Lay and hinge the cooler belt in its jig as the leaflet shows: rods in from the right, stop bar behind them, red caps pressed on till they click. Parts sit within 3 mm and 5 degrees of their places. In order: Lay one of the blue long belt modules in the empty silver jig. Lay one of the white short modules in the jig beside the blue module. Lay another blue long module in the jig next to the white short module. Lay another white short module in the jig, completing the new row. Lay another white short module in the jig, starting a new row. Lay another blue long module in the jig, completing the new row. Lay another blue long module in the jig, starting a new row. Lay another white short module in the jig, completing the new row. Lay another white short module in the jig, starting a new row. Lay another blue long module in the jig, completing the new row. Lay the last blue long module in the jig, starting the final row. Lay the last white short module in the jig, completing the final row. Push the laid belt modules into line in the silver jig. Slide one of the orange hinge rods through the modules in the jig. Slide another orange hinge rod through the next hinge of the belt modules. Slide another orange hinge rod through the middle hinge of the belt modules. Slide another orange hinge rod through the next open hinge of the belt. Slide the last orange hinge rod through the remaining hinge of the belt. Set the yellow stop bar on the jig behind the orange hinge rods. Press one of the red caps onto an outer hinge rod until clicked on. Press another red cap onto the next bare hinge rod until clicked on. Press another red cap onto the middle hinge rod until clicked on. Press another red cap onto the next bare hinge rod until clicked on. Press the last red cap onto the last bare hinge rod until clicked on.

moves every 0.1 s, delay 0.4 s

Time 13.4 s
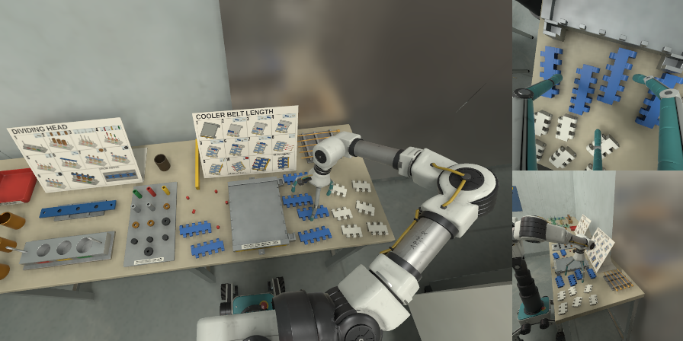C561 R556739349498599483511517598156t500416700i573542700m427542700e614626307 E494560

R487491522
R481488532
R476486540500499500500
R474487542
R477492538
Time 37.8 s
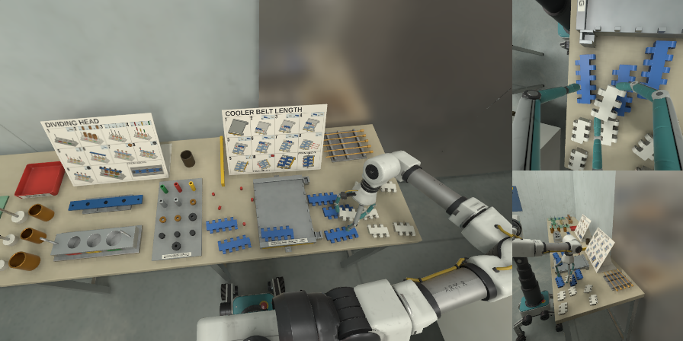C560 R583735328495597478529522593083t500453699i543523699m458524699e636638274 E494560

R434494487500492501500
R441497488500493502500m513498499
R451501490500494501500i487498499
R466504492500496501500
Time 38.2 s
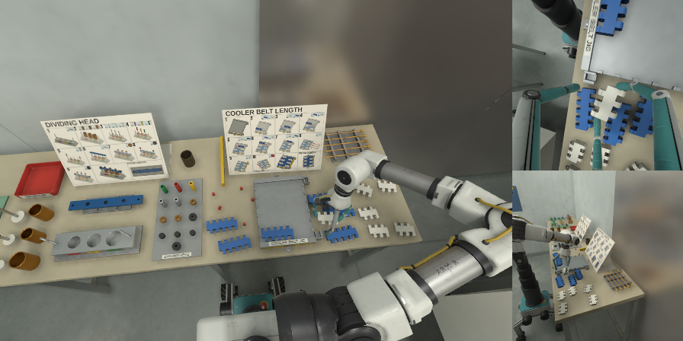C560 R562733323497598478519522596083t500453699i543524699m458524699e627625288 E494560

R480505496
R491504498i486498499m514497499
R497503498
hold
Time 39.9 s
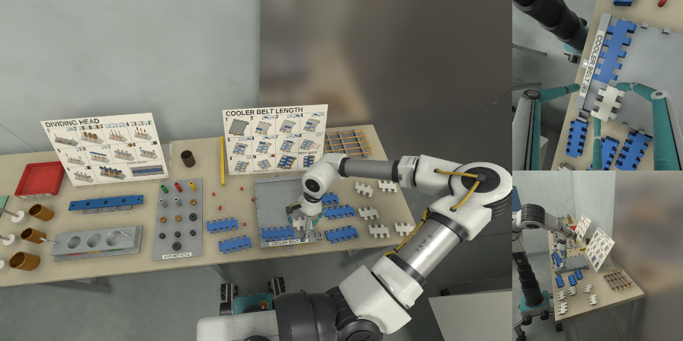C561 R543735319497597478511523597083t500453699i542524700m458524700e614618303 E494560

R500499499500499501500
R502499499500498502500i482496498
R502500499m518498498
hold
R499502500
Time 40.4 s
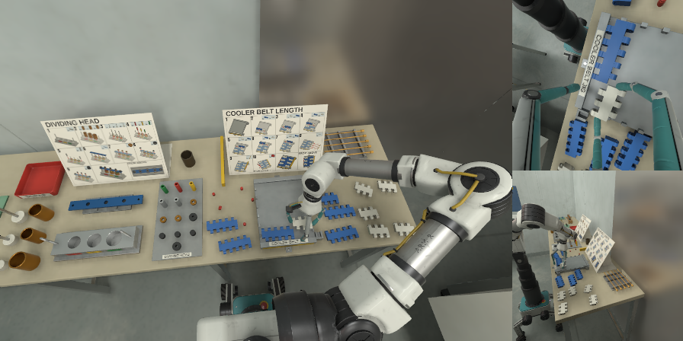C561 R543735320497597477511523597083t500453699i542524700m458524700e614618303 E494560

R498503500i481496497
R498504499m519497498
R498503499
R498503498
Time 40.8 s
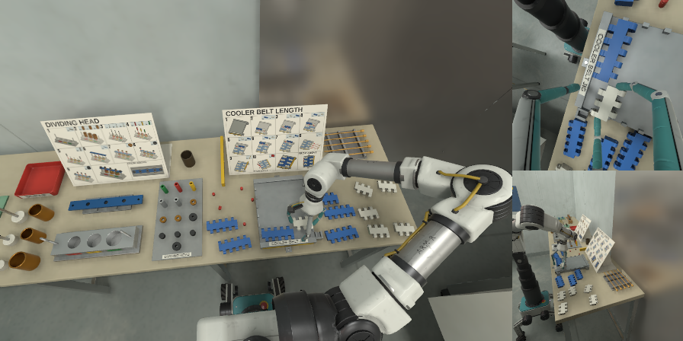C561 R544735320496597477509523597083t500453699i542524700m458524700e615619302 E494560

R498503498m519497497
R499504499m520497497
R499505499i481497497
R500505499i480497497
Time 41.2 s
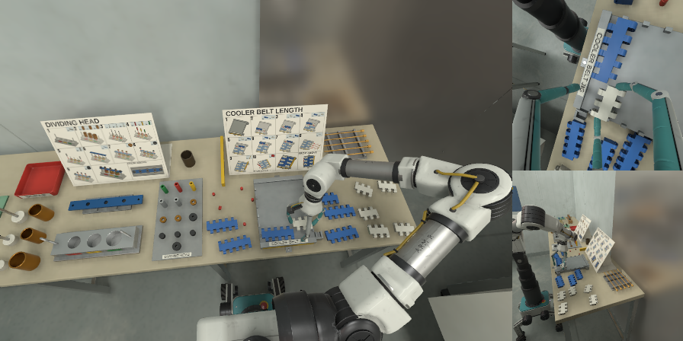C561 R543737320496597477509523597083t500453699i542524700m458524700e614620303 E494560

Rt500497500i483498498m517499498
R499501498t500493500i486500498m514501498
Rt500497500i484499498m516500498
Rt500494500i489502499m511502499
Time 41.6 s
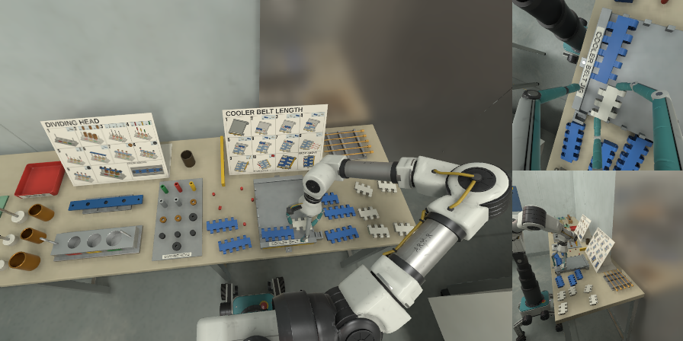C561 R543739320496597477509523597083t500453699i542524699m458523699e614620304 E494560

Ri490501499m510502499
Ri491501499m509502499
Ri492500500m508502500
Ri493500500m507501500
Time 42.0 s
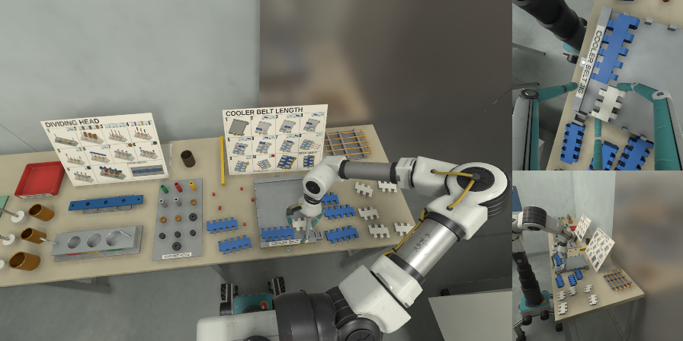C561 R543739320496597477509523597088t500448700i542526699m458526699e614620304 E494560

Ri494500500m505501500
Ri495499500m504500500
Ri496499500m503500500
Ri497499500m502500500
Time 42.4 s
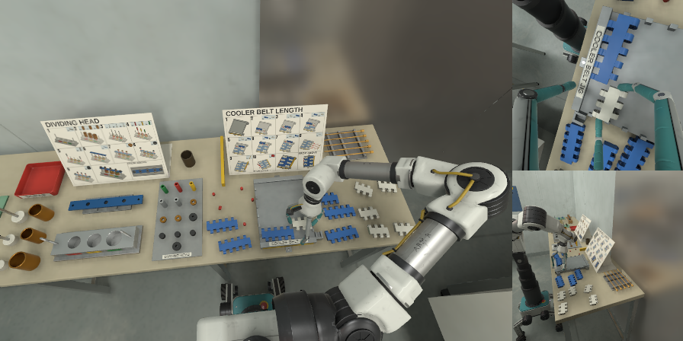C561 R543739320496597477509523597093t500444700i543528699m457528699e614620304 E494560

Ri498498500m501500500
Ri499498500m501500500
Ri500499500m499500500
Ri500499500
Ri501500500m498500500
Rm497500500
Ri503501500m497500500
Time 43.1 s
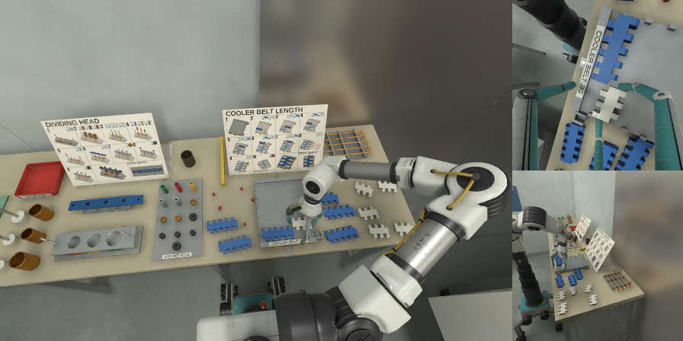C561 R543739320496597477509523597093t500444700i544527699m457528699e614620304 E494560

Ri503501500m497500500
Ri503501500
hold
Ri501500500
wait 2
R499495498
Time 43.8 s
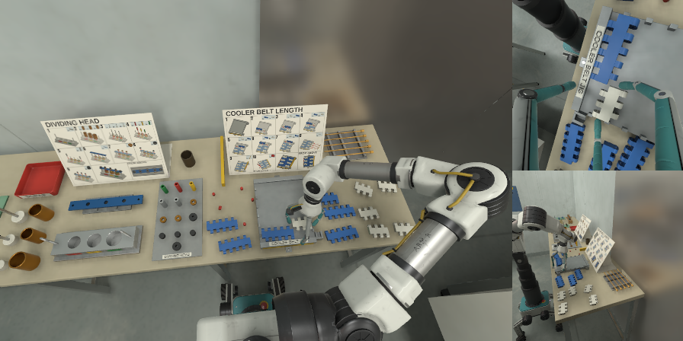C561 R543739320496597477509523597098t500444700i548528699m452528699e614620304 E494560

R499491498
R499488499
R499488500t500503500i498498500m503498500
R498490505499498500500t500508500i493496500m507496500
R497492510497496500500t500512500i490494500m511494500
R496495517495493499500t500512500i489494500m510494500
R496497520493491499500t500512500i490494500m510494500
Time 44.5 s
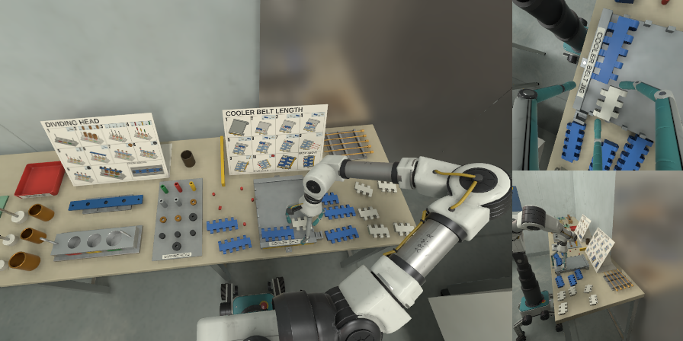C560 R543737320496597478509523597098t500444700i548528699m452528699e615619303 E494560

R496499522493491499500t500512500i490494500m510494500
R496499521493491499500t500501500i499499500m501499500
R496500521494491499500t500505499i493496499m507496499
R496502519494492499500t500503500i498499500m502499500
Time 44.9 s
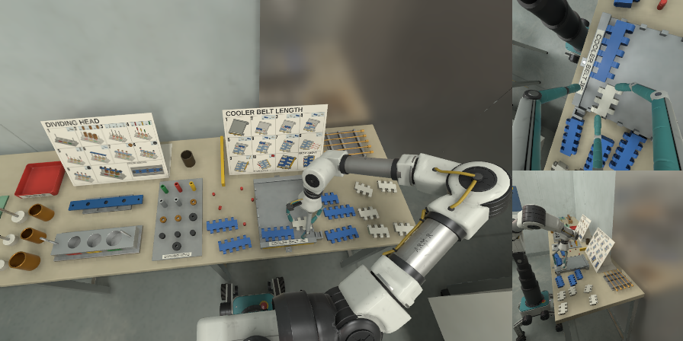C560 R543735323497596474504526596072t500458700i537521700m463521699e611619307 E494560

R497507513496494499500i496498500m504498500
R498511506t500501500i498499500
R499512501499498500500t500505499i492496499m508496499
R500511498t500501500i499500500m501500500
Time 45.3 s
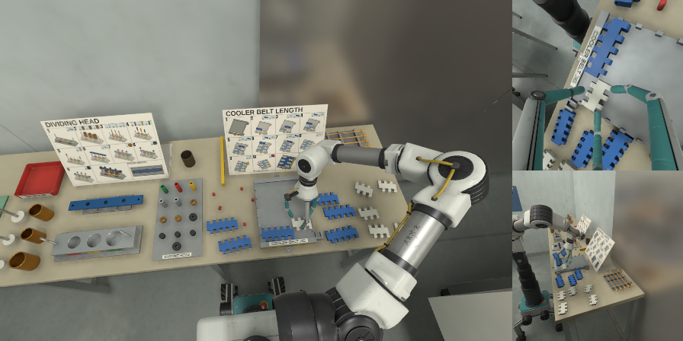C561 R542734330502594466495534594055t500466699i529517699m471517699e604621314 E494560

Rt500505499i495497499m505497499
Rt500499501i503501501m498501501
R499500499
Ri503502501m497501501
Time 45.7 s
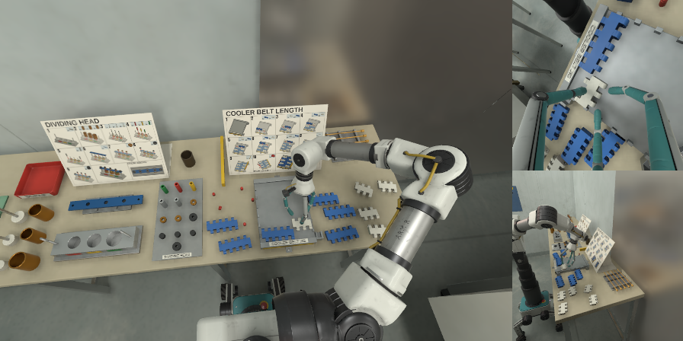C561 R542738332504593463491537592044t500471699i524514699m476514699e602623317 E494560

hold
hold
R499499498
R499499496
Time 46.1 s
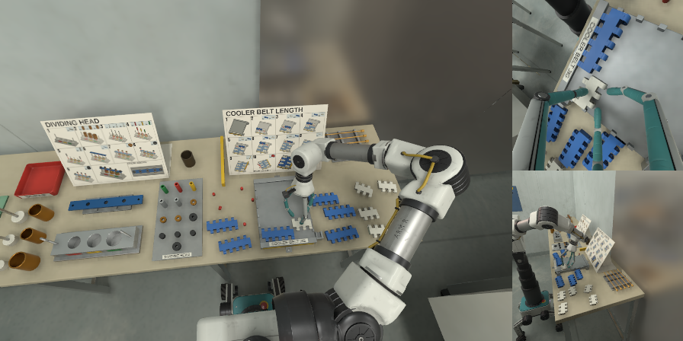C561 R542739332504593463490538592046t500470700i526514700m475515700e602623317 E494560

R499499494
R499498492
R500498492
R500498492
R500499492
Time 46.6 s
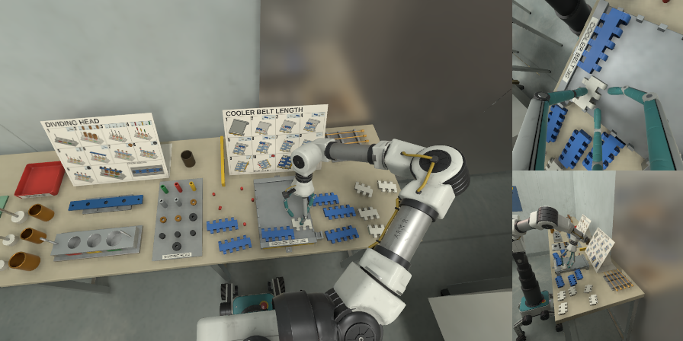C561 R542740332504593463490538592047t500470700i526515700m474515700e602623317 E494560

R499499491
R499499491
R500499491
R500499491
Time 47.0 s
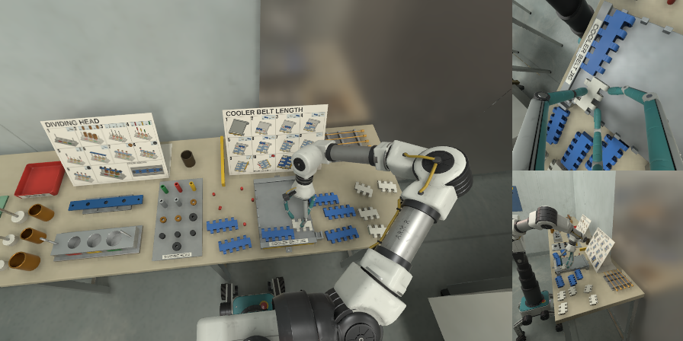C561 R543739329504593463490537592047t500470700i526515700m474515700e603623316 E494560

R500499491
R500499492
R500499492
R500499492
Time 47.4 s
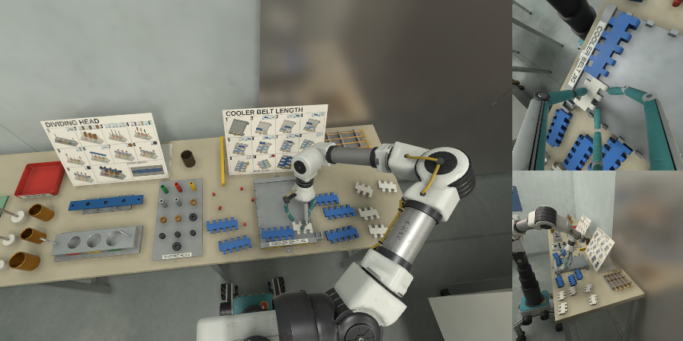C561 R543739327504593463490537592047t500470700i526515700m474515700e604623315 E494560

R500499493
R499499495
hold
hold
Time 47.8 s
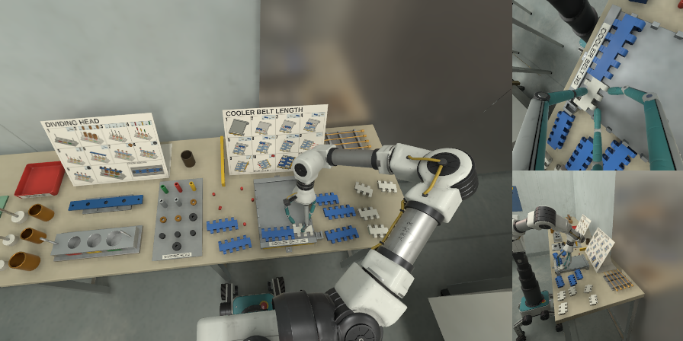C561 R543739324504593463490537592047t500470700i526515700m474515700e605622314 E494560

hold
R499499500
R499498502
R499496502
R499492501e505502497
R500487501501501500500
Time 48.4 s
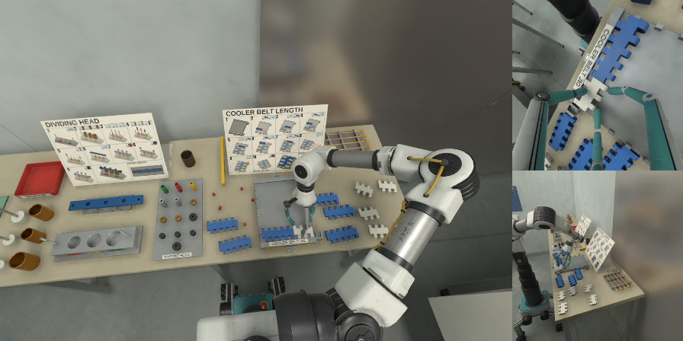C561 R543739323504593463490538592047t500470700i526515700m474515700e605622314 E494560

R501482501t500498500i502501500m498501500
R502481501502500500500t500492500i507504500m493504500
R504481500503500500500t500487500i511506500m489507500
R505484499504500500500t500484500i514508500m486508500
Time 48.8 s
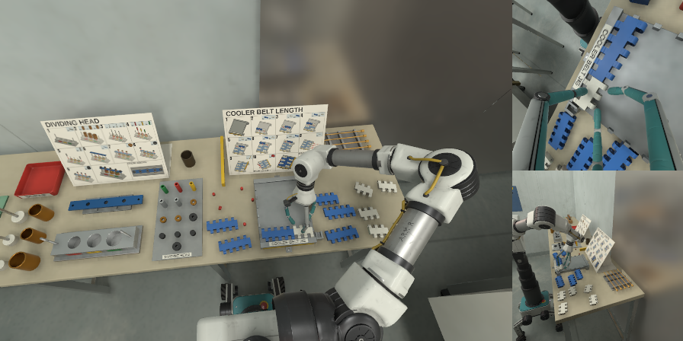C561 R543738324504593463490538592047t500470700i526515700m474515700e606622314 E494560

R507486499504500500500t500483500i515509500m485509500
R508487498504500500500t500483500i516509500m485509500
R508488499504500500500t500483500i516509500m485509500
R508487499504500500500t500483500i515509500m485509500
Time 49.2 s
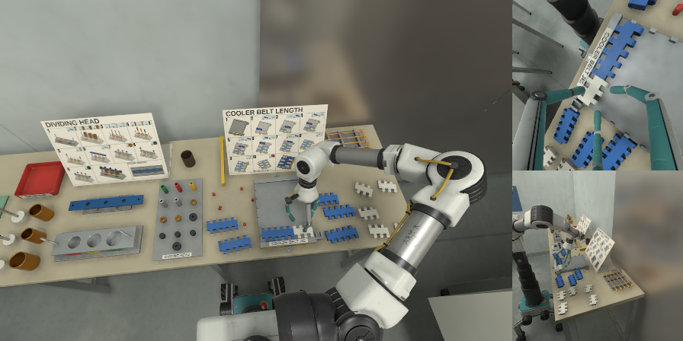C561 R544733325503594465491535593067t500460700i534520700m466520700e608620310 E494560

R508488498504500500500t500483500i515509500m485509500
R508488499504500500500t500483500i515508500m485509500
R507490498504500500500t500487499i512506499m488507499
R505491499
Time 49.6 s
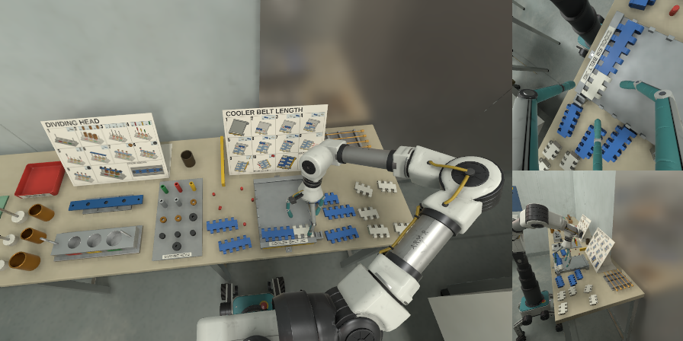C561 R547729325503595470491530595112t500437700i554531700m447531700e612618305 E494560

R503493499502500500500
Rm499500500
R500498499501500500500
hold
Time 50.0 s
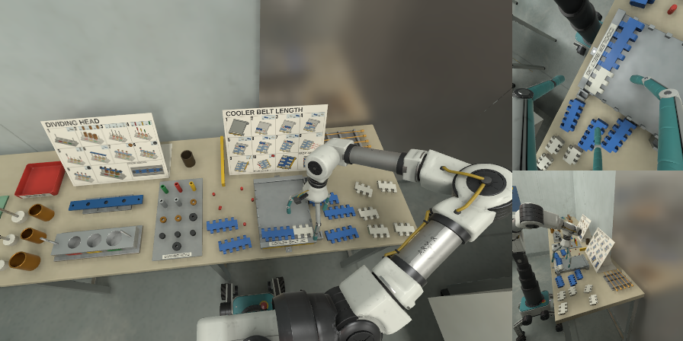C561 R550725326503597474491526596152t500417700i572541700m429541700e616617300 E494560

hold
hold
hold
R500498499
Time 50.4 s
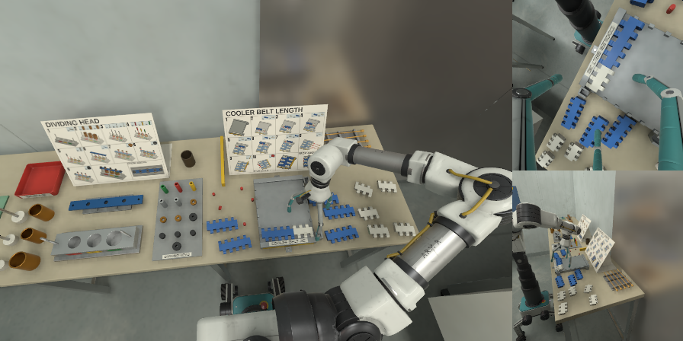C561 R550724326502597475491525596155t500416699i573542699m427542699e616617299 E494560

R503497500
R507496501501501499500
R511495502502502498500e507499490
R515494502502503498500e508497487
R518493502502504498500e509496484
R521492503502505497500e511497482
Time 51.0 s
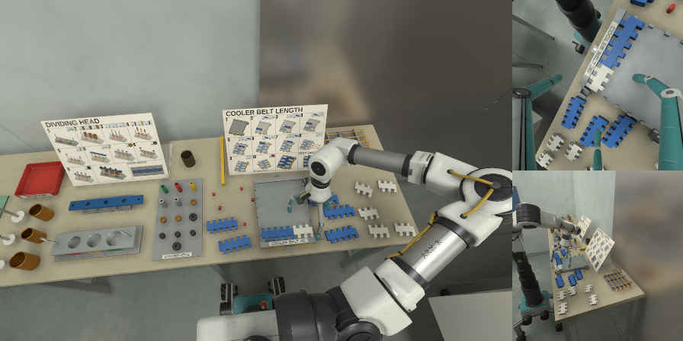C561 R551724326502597476491524597155t500416699i573542699m427542699e617617298 E494560

R525491503503505497500e511498480
R527490502503506497500e512497477
R529489501503506497500e514498474
R531489500503507497500e514499473
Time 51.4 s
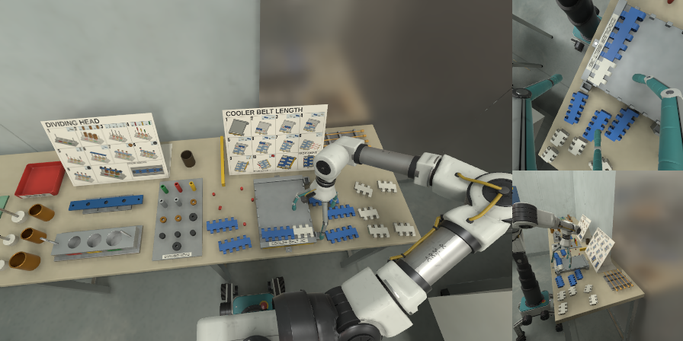C561 R556723327503597478495523597155t500416699i573542699m427542699e620616294 E494560

R533489499503508497500e515501471
R534489498503508497500e515502470
R534490496503508498500e515505469
R533491495502508498500e516507468
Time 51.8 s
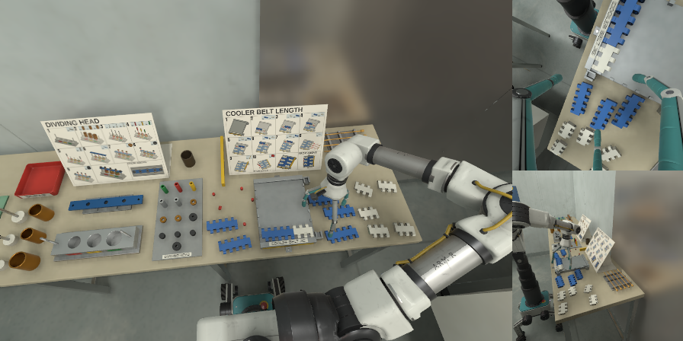C560 R566719329505598481502519598155t500416699i573542699m427542699e624614286 E494560

R532493494502508499500e516510468
R531494493502508499500e516513468
R528496491502508500500e516516469
R526498490501508501500
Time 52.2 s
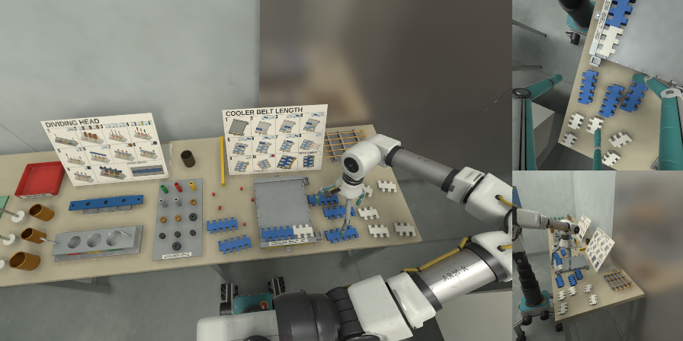C560 R577716328505598483512516598155t500416699i573542699m427542699e629615275 E494560

R523500489501507501500
R519503490500506502500e515525474
R516505490500505502500e514529477
R512507491500504503500e513531480
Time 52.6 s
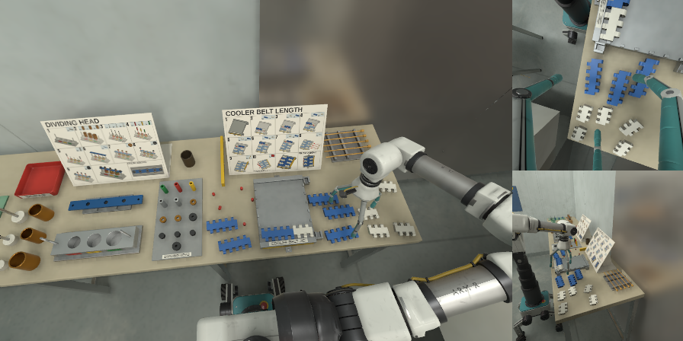C560 R588715327504599486521513597155t500416699i573542699m427542699e634619265 E494560

R508508492500503503500e511531483
R504509494500502504500e509531488
R501509495499501504500e508531491
R498510497499500504500e507532495
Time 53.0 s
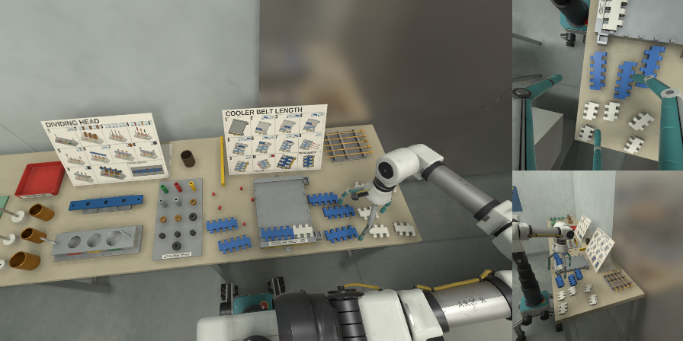C560 R594716324500599486527514595155t500416699i573542699m427542699e638628257 E494560

R496510499499499503500e505530500
R493510500499498503500e504528502
R491509502499497502500e503527506
R489508503499496502500e502524508
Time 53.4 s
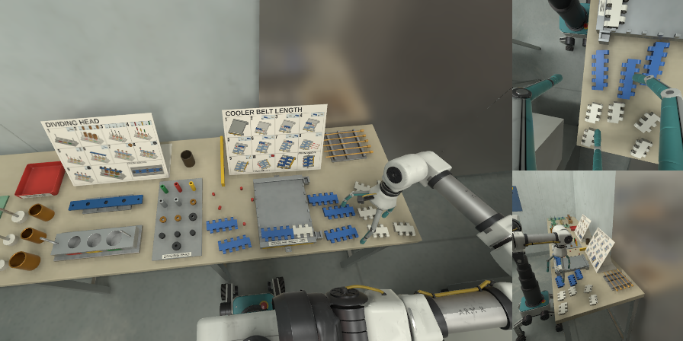C560 R595720322494599486529515594155t500416699i573542699m427542699e641639254 E494560

R488506504500496502500e501521510
R488505505500495501500e500518511
R488504506500495501500e499515514
R488503506500495500500e498513515
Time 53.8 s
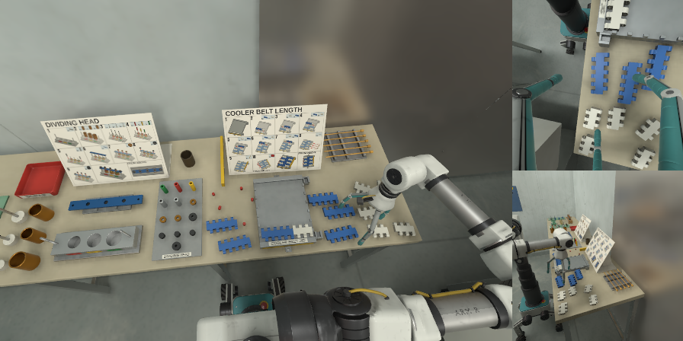C560 R593723322491598485526517595155t500416699i573542699m427542699e642648255 E494560

R488502507500495499500
R489500507500495499500
R489499507500494499500
R490498507500495498500
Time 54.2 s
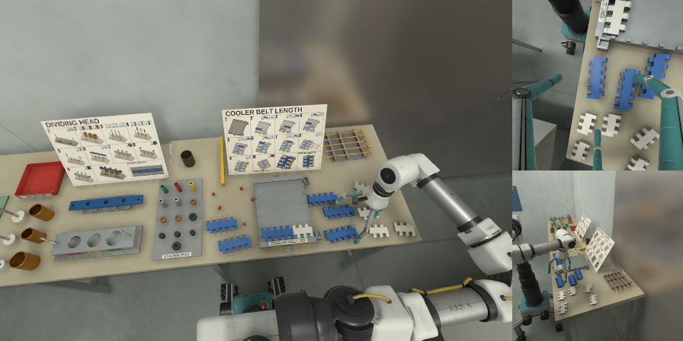C560 R590725324490598484521518596155t500416699i573542699m427542699e642654260 E494560

R492498506500495498500e498504514
R492497506500496498500
R494496505500496498500
R494497504500496498500
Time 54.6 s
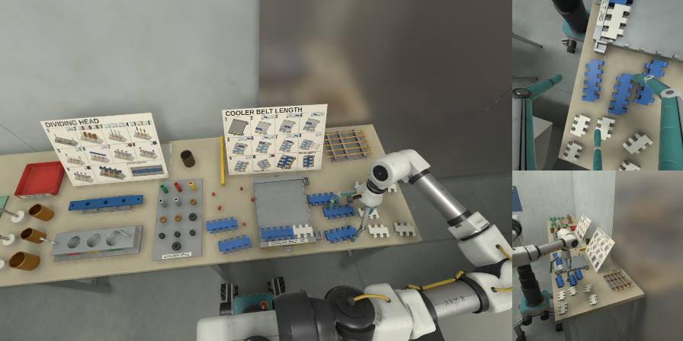C560 R587726326492598483515518597155t500416699i573542699m427542699e641658265 E494560

R495497504501497498500e499498508
R496497503501497498500e499493506
R497497502e500492504
R498497501500498499500e500494502
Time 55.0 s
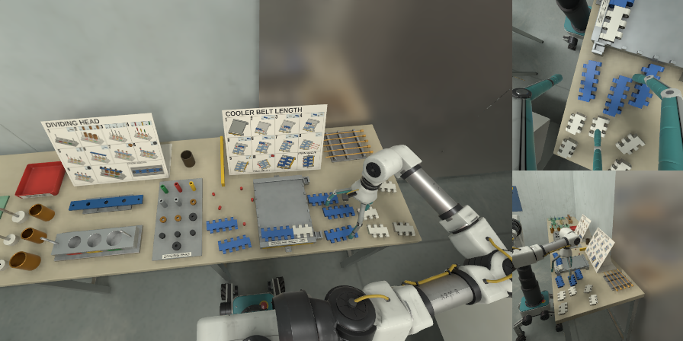C560 R585726329495598482510518598155t500416699i573542699m427542699e639660270 E494560

R498498501
hold
hold
hold
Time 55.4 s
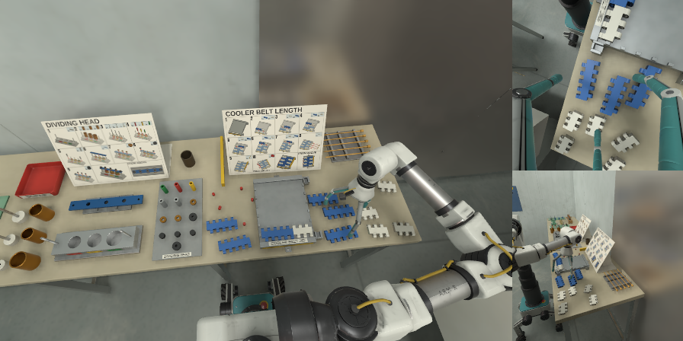C560 R584725330498599483508517598155t500416699i573542699m427542699e639658272 E494560

R499505499
R499512499
R499521498
R500526498501500499500
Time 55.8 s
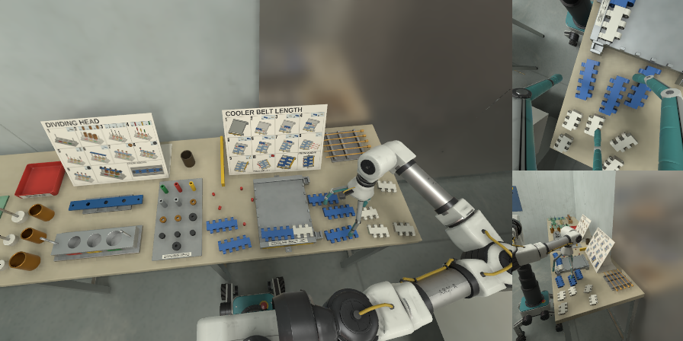C560 R584725331498598483507517598155t500416699i573542699m427542699e639657273 E494560

R500525498
R499519499
R499510499
hold
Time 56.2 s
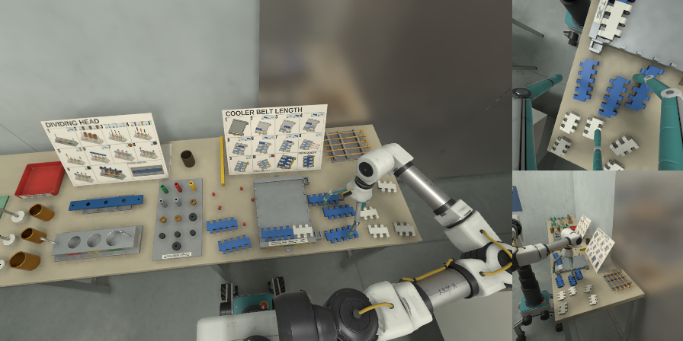C560 R584731330499598483507517598155t500416699i573542699m427542699e639658273 E494560

R499500499
hold
hold
R499504499
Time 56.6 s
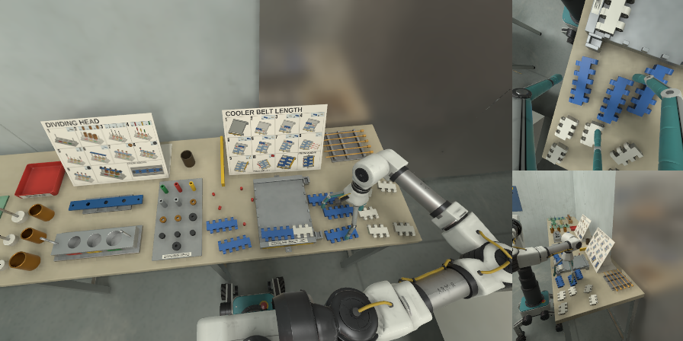C560 R584736330499599483507517598155t500416699i573542699m427542699e639659272 E494560

R499510499500501500500
R499517499
R499520499
R499518499
R500513499
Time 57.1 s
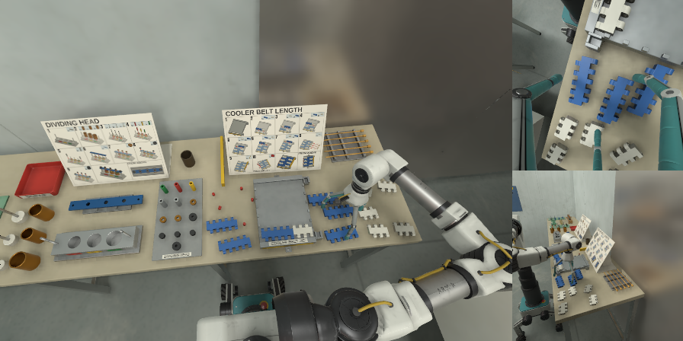C560 R584737331499599483507517598155t500416699i573542699m427542699e639659273 E494560

R500507499
hold
R499500499
Rt500504500i497499500m503498500
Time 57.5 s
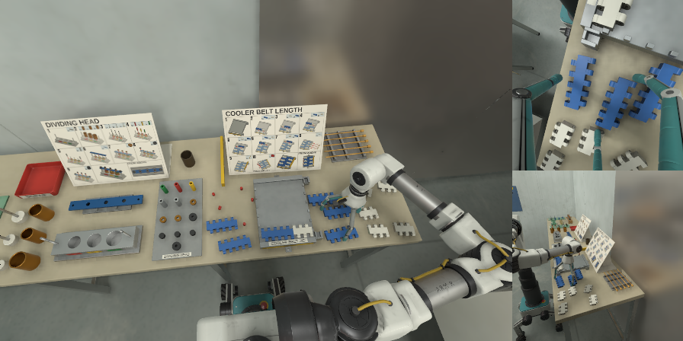C560 R584743330499599483508517598155t500416699i573542699m427542699e639660273 E494560

Rt500506500i495497500m505497500
Rt500506500i495497500
Rt500503501i496498501m503499501
Rt500506501i491496502m508496502
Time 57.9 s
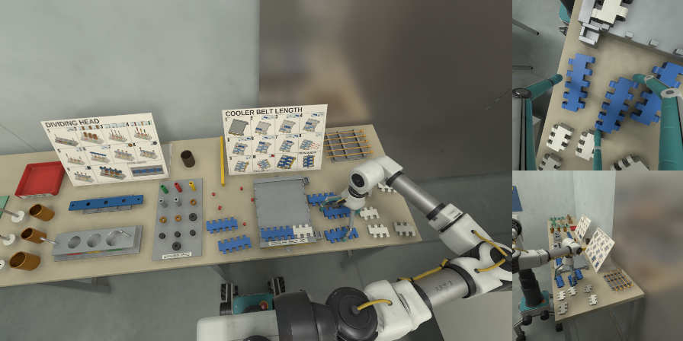C560 R584745331499599483508517598154t500417699i572541699m428542699e639661273 E494560

Rt500501500i497499500m503499500
Rm503499500
Ri497500500m504500500
hold
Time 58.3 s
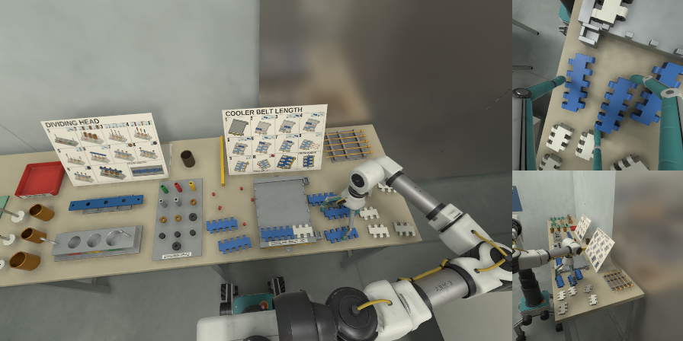C560 R584745331499599483508517598143t500424700i568539700m431539700e639661273 E494560

Ri496500501
Ri495500501m505499500
R499497499
R499494499i494499501m505499500
R495488498m506499501
R489482497i493499501
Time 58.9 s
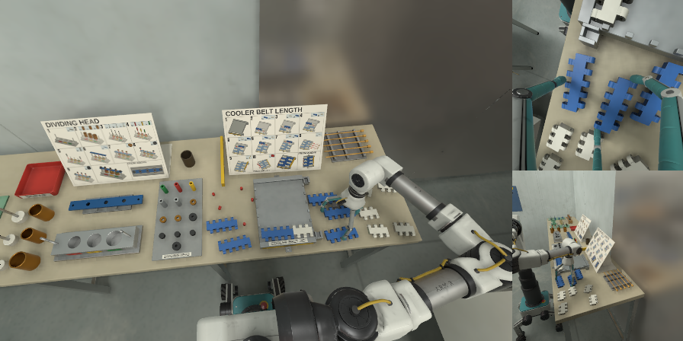C560 R584745330499599483508517598143t500424699i569539699m432539699e639661273 E494560

R478478494
R465477491500501500500m507499501
R453477488i493498501
R443479486500501500500i492498501
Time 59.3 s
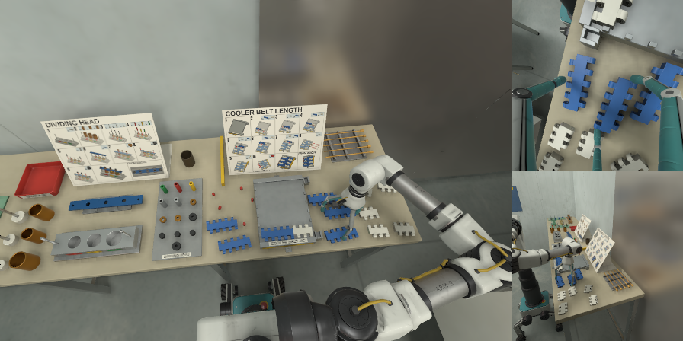C560 R583742330499599483508517598143t500424699i568539699m432538699e638660273 E494560

R438482485500501500500m508499501e486502535
R436487483501502500500
R436491483i491498501m508499502
R437495483500502500500m509499502
